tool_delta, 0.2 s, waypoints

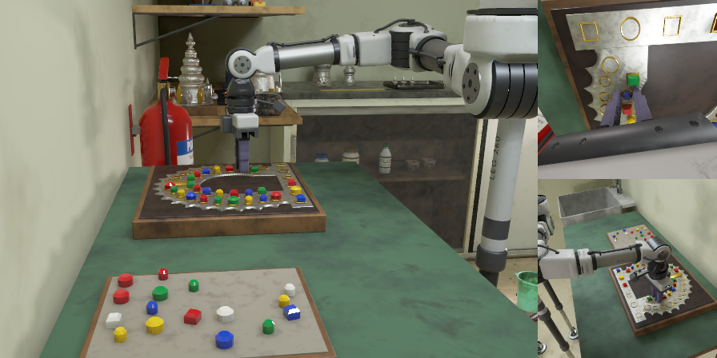R -58 308 1177, 0 100 0, 28 0 -96, 22. Base. Camera 364, 0 28 96, 100 -1 0

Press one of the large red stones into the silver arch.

R500500492500500500506 B500500500
